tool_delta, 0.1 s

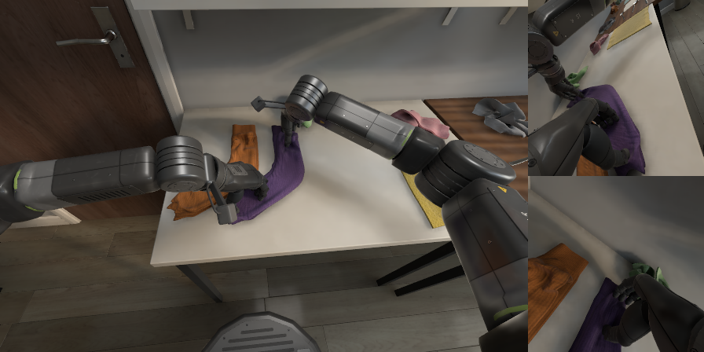R 76 447 508, 0 100 0, -1 0 100, 52, tips 15 13 124, 21 80 125, 4 80 125, -13 81 122, -28 83 109. L -32 447 267, -1 100 1, -81 0 -59, 52, tips 15 -13 124, 21 -80 125, 4 -81 125, -12 -81 122, -27 -83 109. Base. Head -5 42. Camera 467, 1 79 61, 100 -2 0

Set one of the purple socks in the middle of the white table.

R500500481500500500501t500500500i500501499m500501500r500500500l500500500 L500501484500500500492t500495500i500505500m500505500r500505500l500504500 B500500500
